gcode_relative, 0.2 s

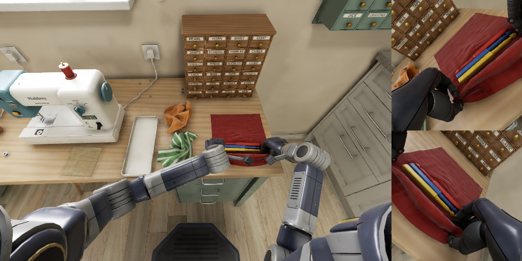R 435 -299 242, -1 0 -100, 98 19 -1, 23, tips 15 27 125, 21 65 126, 4 66 125, -12 64 122, -28 66 110. L 433 -91 240, 0 0 -100, -99 15 0, 0, tips 16 -39 122, 17 -56 123, 7 -44 68, -9 -40 60, -21 -39 54. Base. Head 0 55. Camera 103 0 904, 57 0 -82, 0 -100 0

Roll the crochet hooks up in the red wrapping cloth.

T1 G91 G1 X0.3 Y-0.3 Z1.3 A0.0 B0.0 C0.0 S2.2
T1 M100 (thumb) 1.1 12.2 -4.1
T1 M100 (index) -0.5 -6.6 -2.1
T1 M100 (middle) -0.2 -3.4 -1.2
T1 M100 (ring) 0.0 -1.0 0.0
T1 M100 (little) 0.0 -1.0 0.0
T2 G91 G1 X-0.2 Y0.6 Z-1.0
T2 M100 (thumb) -0.5 1.6 1.0
T2 M100 (index) -0.4 -1.1 1.0
T2 M100 (middle) 0.0 -0.1 -1.8
T2 M100 (ring) 0.1 0.1 -1.5
T2 M100 (little) -0.1 -0.6 -1.3
